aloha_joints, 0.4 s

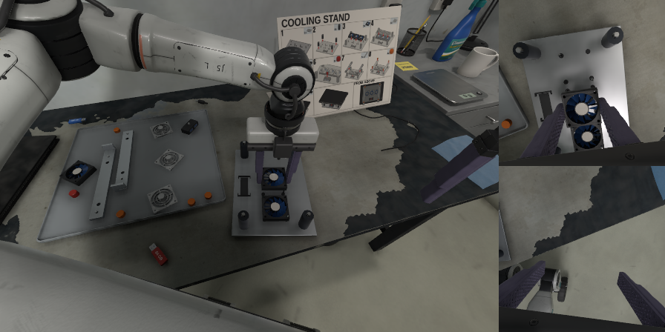R joints -26 132 28 116 -57 71 -140, 392 -295 168, 0 0 -100, 0 -100 0, 128. L joints 99 17 -105 94 -81 77 -91, 444 36 51, 0 0 -100, 25 -97 0, 59. Torso joints 206. Base. Head 15 52. Camera 143 19 468, 60 16 -78, 25 -97 0
[1.735, 0.292, -1.838, 1.635, -1.422, 1.350, -1.582, 0.46, -0.458, 2.302, 0.489, 2.017, -1.004, 1.237, -2.448, 1.00, 0.206, 0.000, 0.000, 0.000, 0.253, 0.901]

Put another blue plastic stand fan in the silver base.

[1.707, 0.287, -1.854, 1.630, -1.448, 1.326, -1.577, 0.38, -0.458, 2.303, 0.489, 2.016, -1.003, 1.237, -2.448, 1.00, 0.206, 0.000, 0.000, 0.000, 0.252, 0.900]
